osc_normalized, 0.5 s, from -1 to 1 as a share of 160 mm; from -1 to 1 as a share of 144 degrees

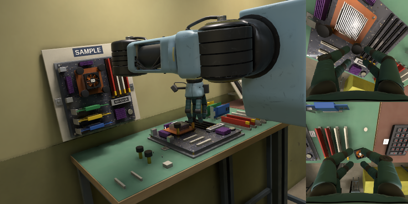R 385 -326 126, 0 0 -100, 0 -100 0, 16, tips 19 -16 131, 19 16 131, -19 16 131, -19 -17 131. L 423 -22 75, 0 0 -100, 51 -86 0, 30, tips 18 23 131, 19 -23 131, -19 -23 131, -19 22 131. Base. Camera -227 592 350, 82 -54 -22, -57 -82 -11

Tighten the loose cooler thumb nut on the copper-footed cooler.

[0.000, 0.000, 0.000, 0.000, 0.000, 0.000, 0.71, 0.000, 0.000, 0.000, 0.000, 0.000, 0.000, 0.000, 0.000, 0.000, 0.000, 0.000, 0.000, 0.124, -0.027, -0.003, -0.003, 0.000, 0.448, 0.46, 0.000, 0.000, 0.000, 0.000, 0.000, 0.000, 0.000, 0.000, 0.000, 0.000, 0.000, 0.000, 0.000, 0.000, 0.000]
